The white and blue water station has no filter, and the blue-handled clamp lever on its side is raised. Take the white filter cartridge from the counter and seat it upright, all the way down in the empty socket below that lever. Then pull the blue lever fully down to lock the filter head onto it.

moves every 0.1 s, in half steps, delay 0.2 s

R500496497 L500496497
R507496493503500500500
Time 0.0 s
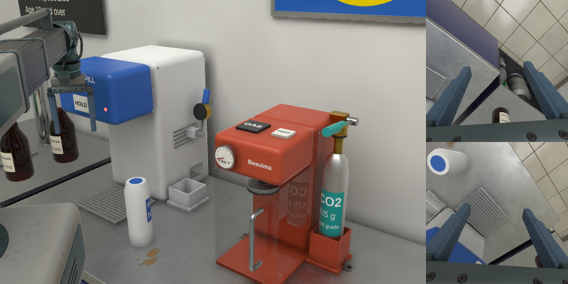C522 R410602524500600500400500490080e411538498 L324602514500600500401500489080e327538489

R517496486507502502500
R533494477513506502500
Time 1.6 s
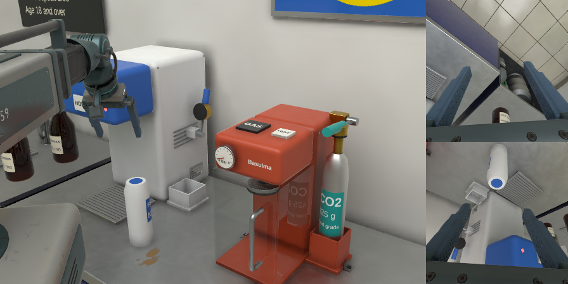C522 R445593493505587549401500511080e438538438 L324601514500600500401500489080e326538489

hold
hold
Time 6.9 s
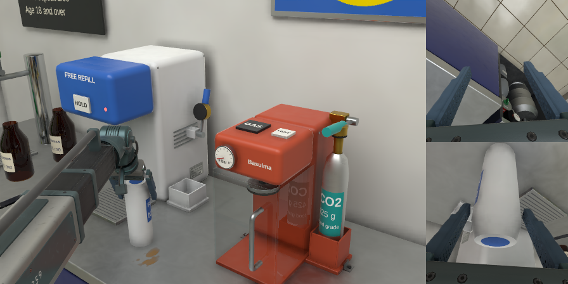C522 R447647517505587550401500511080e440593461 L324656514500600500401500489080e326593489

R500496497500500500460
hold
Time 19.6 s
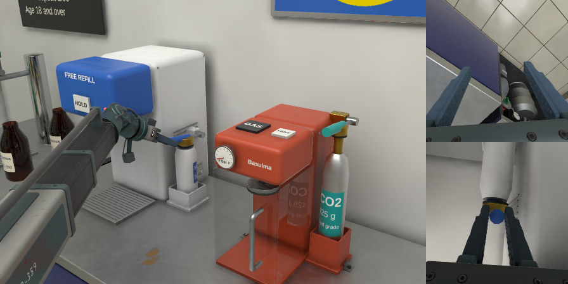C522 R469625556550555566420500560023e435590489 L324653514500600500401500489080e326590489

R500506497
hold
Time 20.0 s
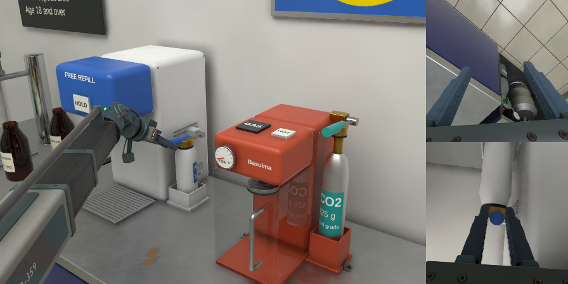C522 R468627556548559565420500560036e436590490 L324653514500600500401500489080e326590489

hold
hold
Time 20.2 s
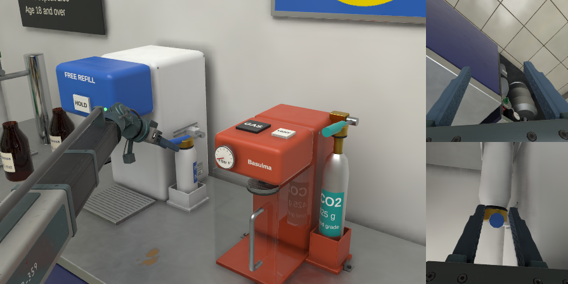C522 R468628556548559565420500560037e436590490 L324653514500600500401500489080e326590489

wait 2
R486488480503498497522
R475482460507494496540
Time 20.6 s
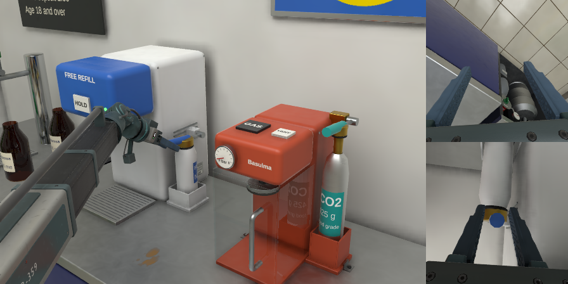C522 R468628556548559565420500560037e436590490 L324653514500600500401500489080e326590489

R466480441507492496540
R465480431507492496540
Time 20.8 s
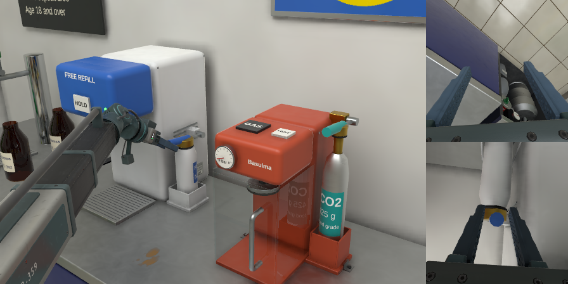C522 R467627554548558566419500559037e435590488 L324653514500600500401500489080e326590489

R463482424507492496538
R466486424504492496500
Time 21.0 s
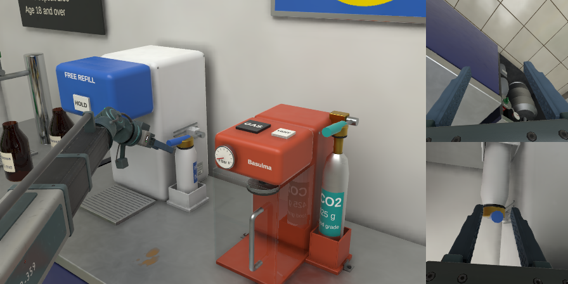C522 R462625545546555570417499556056e431590476 L324653514500600500401500489080e326590489

R473490434503494497500
R480492447501496499500
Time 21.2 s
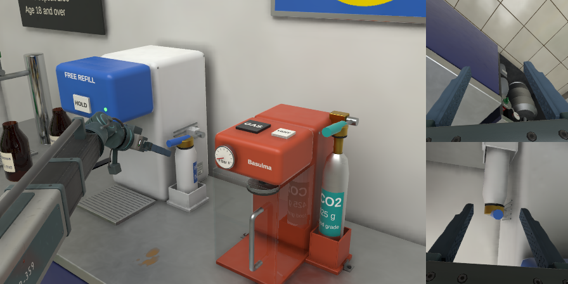C522 R459624539545553572416499554078e430590471 L324653514500600500401500489080e326590489

R489494469
R496496487500498500500
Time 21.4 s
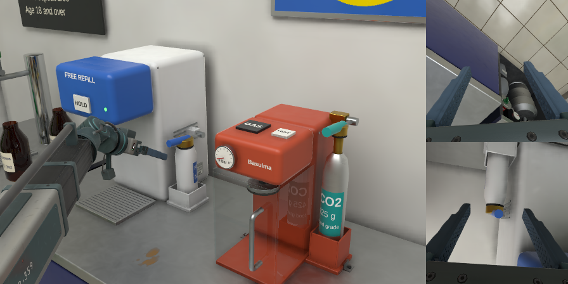C522 R456623531544552573414500552080e427590460 L324653514500600500401500489080e326590489

hold
hold
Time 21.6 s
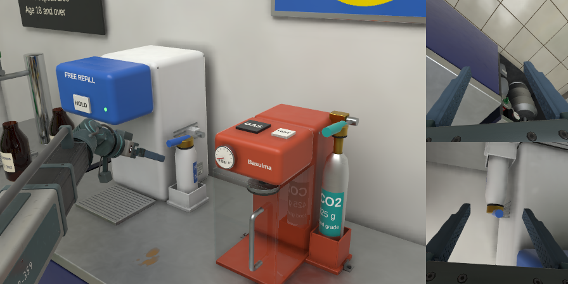C522 R455623530544552574414500551080e427590458 L324653514500600500401500489080e326590489

L500496497
hold
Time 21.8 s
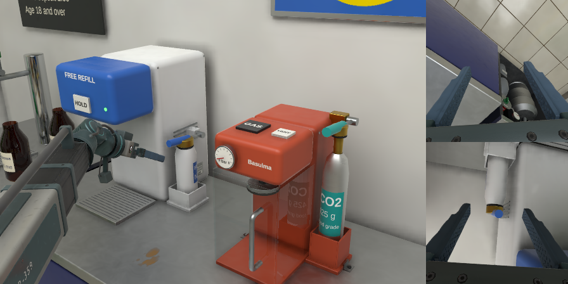C522 R455623530544552574414500551080e427590458 L324653514500600500401500489080e326590489

hold
hold
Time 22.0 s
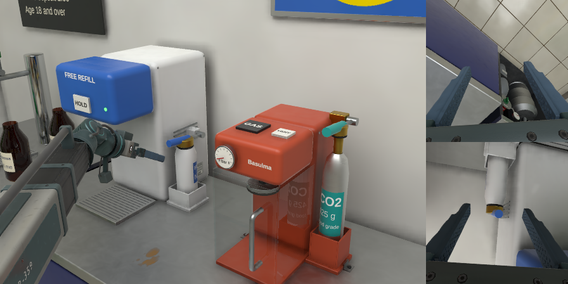C522 R455623530544552574414500551080e427590458 L324653514500600500401500489080e326590489

hold
hold
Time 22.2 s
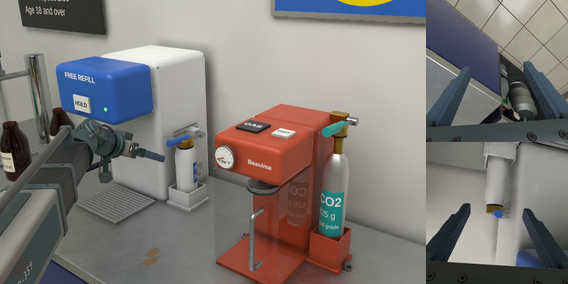C522 R455623530544552574414500551080e427590458 L324653514500600500401500489080e326590489

hold
hold
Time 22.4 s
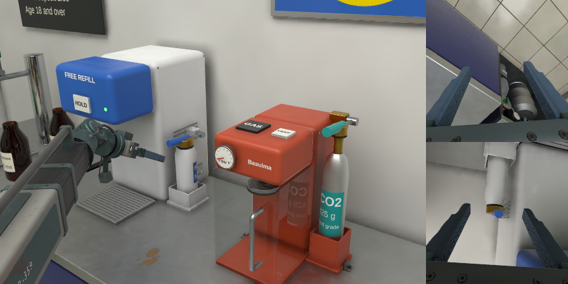C522 R455623530544552574414500551080e427590458 L324653514500600500401500489080e326590489

done
